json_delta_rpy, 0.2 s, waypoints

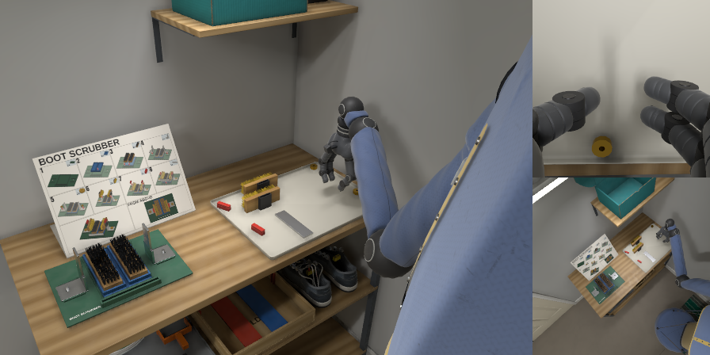R 633 -710 82, 8 6 -99, 93 -36 6, 40, tips 0 -32 176, 15 30 178, -15 30 178. Base. Camera 83 538 901, 48 -71 -52, -83 -56 1

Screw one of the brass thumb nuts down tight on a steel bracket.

{"arm": {"position": {"x": -29.0, "y": -42.1, "z": -8.1}, "rotation": {"roll": -2.3, "pitch": 1.4, "yaw": 5.5}, "thumb": {"thumb_x": 0.0, "thumb_y": -0.1, "thumb_z": 0.0}, "index": {"index_x": 0.0, "index_y": 0.1, "index_z": -0.1}, "middle": {"middle_x": 0.0, "middle_y": -0.7, "middle_z": -0.1}}, "base": {"forward": 0.1, "left": 0.1, "turn_left": 0.0}}
